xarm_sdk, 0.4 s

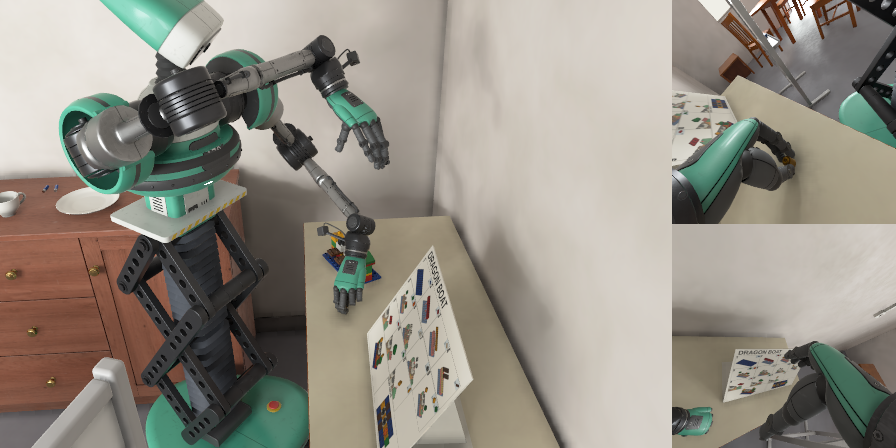R 413 122 1218, -1 0 -100, 99 -11 -1, 96, tips 15 -12 123, 21 106 124, 4 106 125, -13 107 122, -28 104 102. L 329 177 742, -1 0 -100, -24 97 1, 7, tips 14 -35 125, 25 -56 126, 7 -58 125, -10 -41 60, -21 -41 54. Base. Camera 979 -854 1700, -47 73 -50, 85 53 -2
right.set_servo_cartesian([413.1, 122.2, 1217.6, -179.6, 0.2, 83.9])
right.set_gripper_position(850)
right.move_thumb(15.0, -12.0, 123.1)
right.move_index(21.1, 105.6, 124.2)
right.move_middle(4.0, 106.3, 125.3)
right.move_ring(-12.5, 106.7, 121.6)
right.move_little(-28.1, 104.4, 102.2)
left.set_servo_cartesian([329.4, 177.5, 742.2, 179.7, -0.2, -166.1])
left.set_gripper_position(61)
left.move_thumb(14.3, -34.7, 124.6)
left.move_index(24.6, -55.7, 126.3)
left.move_middle(6.6, -57.6, 124.9)
left.move_ring(-9.8, -40.6, 60.1)
left.move_little(-20.9, -40.8, 54.3)
base.move(0.0, 0.0, 0.0)

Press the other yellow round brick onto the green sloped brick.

right.set_servo_cartesian([413.0, 122.2, 1217.7, -179.6, 0.2, 83.9])
right.move_thumb(14.9, -12.0, 123.1)
left.set_servo_cartesian([322.7, 200.3, 782.2, 179.6, 0.1, -161.7])
left.set_gripper_position(0)
left.move_thumb(15.9, -49.3, 119.5)
left.move_index(22.3, -47.5, 123.4)
left.move_middle(6.2, -52.0, 122.1)
left.move_ring(-9.7, -41.8, 56.4)
left.move_little(-21.0, -40.9, 51.8)
base.move(0.2, 0.1, 0.0)
